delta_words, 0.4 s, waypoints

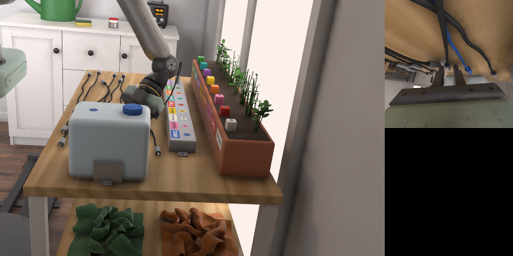R -140 452 1059, -41 70 -59, 89 17 -42, 23. Base. Camera 470, 4 37 93, 100 -10 0

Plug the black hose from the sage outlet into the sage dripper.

R up 1 tipaway 0 close 23 B500499500
